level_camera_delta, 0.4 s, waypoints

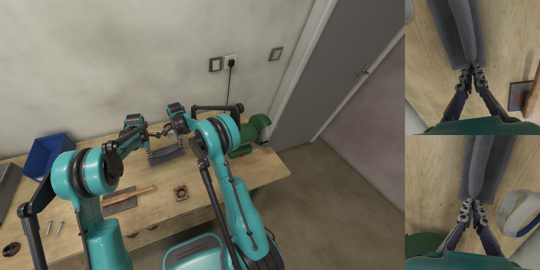R -130 761 586, 0 100 -1, -40 0 92, 3. L -296 762 512, 0 100 0, 40 -1 -92, 4. Camera 837, 0 76 65, 100 0 0

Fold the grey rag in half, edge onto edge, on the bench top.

R487536530501500500497 L486535529501500500501
